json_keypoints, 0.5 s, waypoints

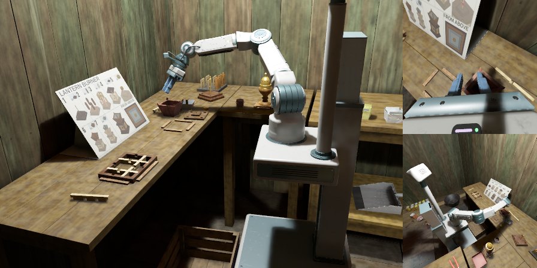R 651 -235 146, 46 35 -81, 58 -81 -2, 33. Base. Camera 39 1432 637, 24 -89 -38, -97 -24 -4
{"arm": {"points": [595.4, -276.9, 244.0, 635.6, -213.2, 146.9, 666.5, -256.3, 145.9]}, "base": [0.0, 0.0, 0.000]}

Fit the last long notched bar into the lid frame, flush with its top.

{"arm": {"points": [622.5, -444.3, 211.5, 662.9, -380.9, 114.3, 693.7, -424.0, 113.3]}, "base": [0.1, 0.0, 0.000]}
